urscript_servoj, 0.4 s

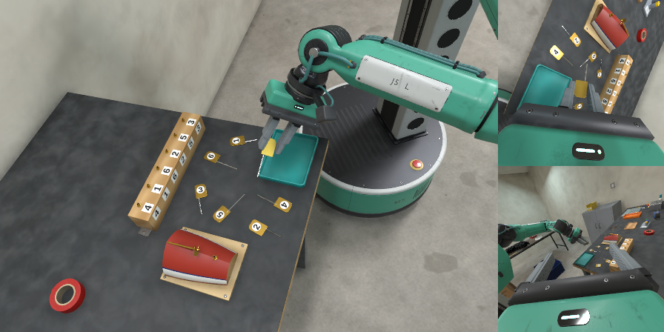R joints 40 14 -18 100 -75 79 -36, 568 -14 1109, -14 99 -7, 98 13 -16, 110. L joints 19 77 -28 135 44 -78 130, 490 397 923, 55 14 -82, 82 -26 51, 24. Torso joints 612. Camera 575 822 1514, -4 -55 -83, -96 26 -12
servoj([0.7051, 0.2467, -0.3151, 1.7418, -1.3134, 1.3777, -0.6295]) # right
rq_move(0) # right
servoj([0.3306, 1.3433, -0.4890, 2.3552, 0.7637, -1.3557, 2.2641]) # left
rq_move(199) # left
set_torso([0.612])

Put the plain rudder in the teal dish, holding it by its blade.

servoj([0.3575, 1.2303, -0.6339, 2.4479, 0.5179, -1.5570, 2.1168]) # left
rq_move(255) # left
